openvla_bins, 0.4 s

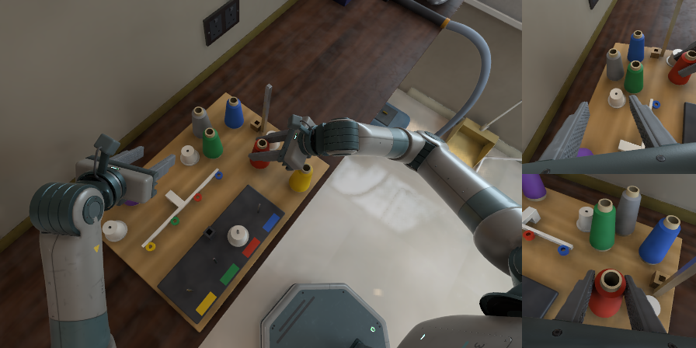R -9 -71 806, -70 3 71, 36 -84 39, 45. L -239 -39 652, 13 -34 93, 97 25 -4, 64. Base. Camera 791, 6 -40 -91

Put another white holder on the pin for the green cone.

120 133 111 129 124 118 71 129 125 136 129 132 135 127 128 128 128
